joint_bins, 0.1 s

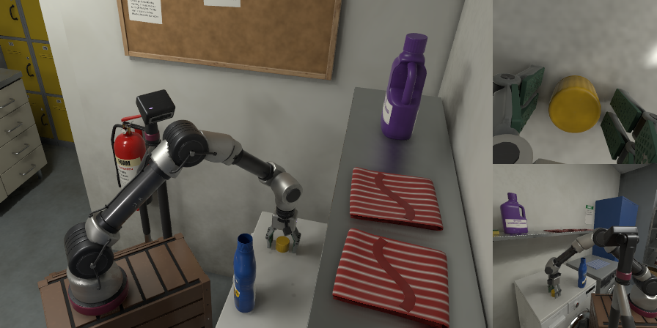R joints -87 43 88 0 49 -49, 361 544 21, 0 0 -100, -69 -72 0, 78. Camera 1272 -117 1121, -72 40 -56, 48 88 1

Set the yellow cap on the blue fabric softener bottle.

128 128 128 128 128 128 86
